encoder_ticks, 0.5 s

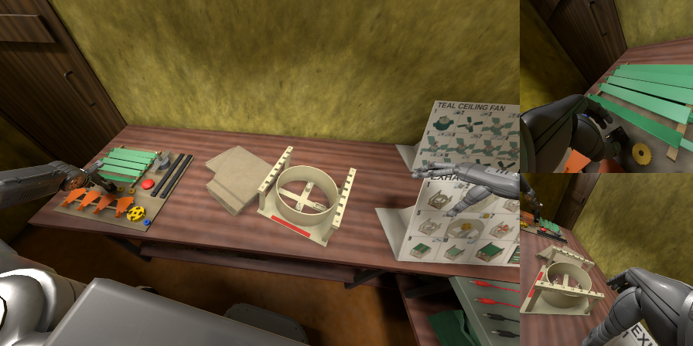R joints -12 85 17 116 115 -50 -24, 450 -300 1083, 11 28 -95, 71 65 27, 81, tips 13 -10 103, 18 89 104, 3 90 105, -11 90 102, -24 88 86. L joints 88 86 -129 66 66 -22 83, 403 714 854, 22 -9 -97, -38 -93 0, 29, tips 12 -18 104, 20 -60 106, 5 -60 105, -8 -34 55, -18 -33 50. Torso joints 750. Base. Head 14 49. Camera 128 20 1418, 64 16 -75, 24 -97 0
1916,3019,2245,3369,3356,1483,1773,81,13,-10,103,18,89,104,3,90,105,-11,90,102,-24,88,86,3054,3027,575,2802,2796,1800,2988,29,12,-18,104,20,-60,106,5,-60,105,-8,-34,55,-18,-33,50,750,0,0,2048,2209,2602

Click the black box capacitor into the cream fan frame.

1915,3017,2245,3369,3354,1483,1772,81,13,-10,103,18,89,104,3,90,105,-11,90,102,-24,88,86,2922,2993,667,2767,2786,1829,3027,15,13,-25,104,20,-50,105,5,-53,105,-8,-34,55,-18,-32,51,751,0,0,2048,2209,2602
